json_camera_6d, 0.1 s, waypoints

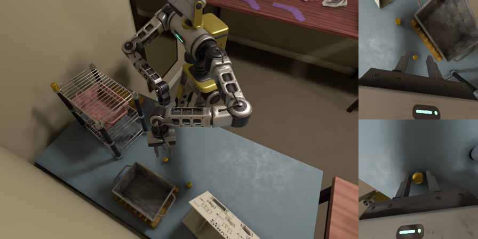R -65 2 1172, 12 80 58, -95 26 -16, 40. L -67 148 874, 5 76 65, -99 9 -4, 44. Base. Camera 986, -2 -57 -82
{"right": {"position": [-0.065, 0.002, 1.172], "rotation": [0.277, 0.538, -0.796, -0.953, 0.260, -0.156], "gripper": 0.040}, "left": {"position": [-0.067, 0.148, 0.874], "rotation": [0.089, 0.641, -0.762, -0.995, 0.094, -0.037], "gripper": 0.044}, "base": [0.000, 0.000, 0.000]}

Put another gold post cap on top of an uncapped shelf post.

{"right": {"position": [-0.065, 0.002, 1.172], "rotation": [0.274, 0.537, -0.797, -0.954, 0.258, -0.155], "gripper": 0.000}, "left": {"position": [-0.068, 0.147, 0.873], "rotation": [0.084, 0.636, -0.767, -0.995, 0.101, -0.025], "gripper": 0.044}, "base": [0.000, 0.000, -0.001]}
